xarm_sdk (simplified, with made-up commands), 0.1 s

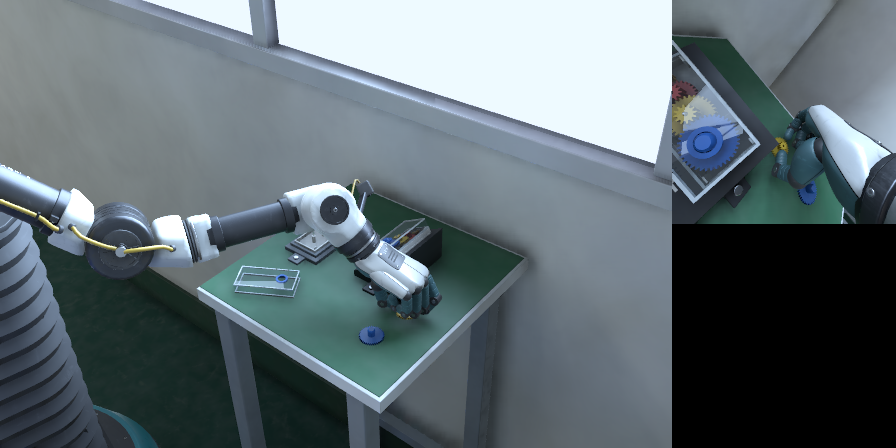R 602 -539 806, 3 -6 -100, 56 -83 6, 9, tips 18 30 106, 18 64 108, 7 43 74, -10 40 66, -21 39 59. Base. Camera 27 -1250 1649, 43 68 -59, 82 -57 -5
arm.set_servo_cartesian([601.7, -539.3, 806.0, 176.3, 0.3, 33.8])
arm.set_gripper_position(78)
arm.move_thumb(17.7, 29.7, 106.4)
arm.move_index(17.6, 64.1, 107.9)
arm.move_middle(6.6, 43.0, 74.3)
arm.move_ring(-9.7, 40.3, 65.7)
arm.move_little(-21.5, 38.6, 59.3)
base.move(0.0, 0.0, 0.0)

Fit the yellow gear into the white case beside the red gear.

arm.set_servo_cartesian([602.5, -539.7, 802.6, 176.2, 0.2, 33.8])
arm.set_gripper_position(82)
arm.move_thumb(17.5, 29.3, 106.0)
arm.move_index(17.6, 64.2, 107.9)
arm.move_middle(6.5, 43.1, 74.5)
arm.move_ring(-10.3, 40.1, 65.5)
arm.move_little(-21.4, 39.2, 59.0)
base.move(0.1, 0.1, 0.0)
